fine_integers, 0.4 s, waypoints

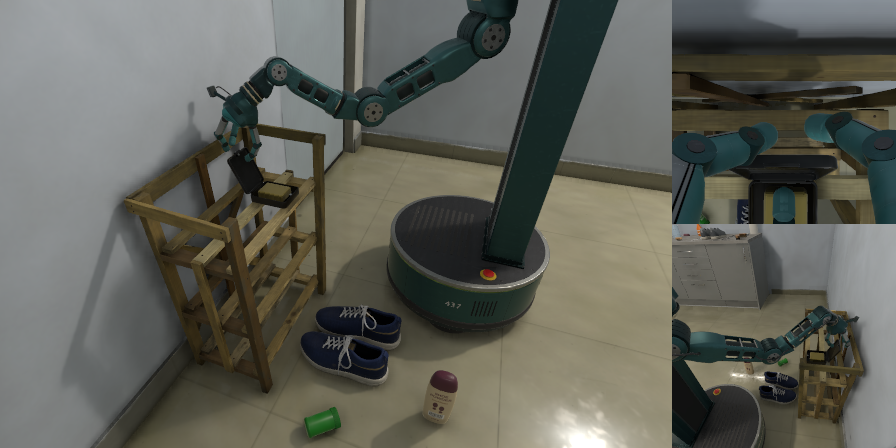R 666 346 619, 42 0 -91, -45 -86 -21, 46, tips 0 -14 152, 23 13 155, -46 27 152. Camera 42 1165 1063, 29 -76 -58, -93 -36 0
66566,34598,61873,-28605,7680,-6218,4594,0,-1448,15246,2250,1299,15455,-4621,2668,15232

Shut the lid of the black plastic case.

66407,34650,57766,-28559,7650,-6257,4083,0,-1427,15243,1532,873,15364,-4604,2712,15275
